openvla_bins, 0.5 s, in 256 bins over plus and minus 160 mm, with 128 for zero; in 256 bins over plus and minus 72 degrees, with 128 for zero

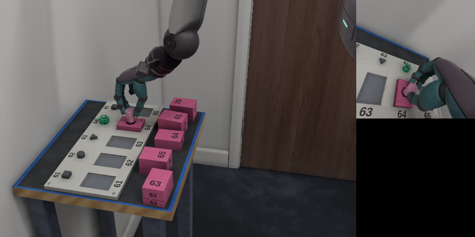R -115 -22 1028, -8 84 54, -86 -34 39, 13, tips 15 33 124, 24 62 126, 6 60 125, -10 43 56, -22 42 51. Base. Camera 572, -1 -85 -53

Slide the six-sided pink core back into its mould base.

128 135 132 128 128 128 0 128 128 128 128 128 128 128 128 128 128 128 128 128 128 128 128 128 128
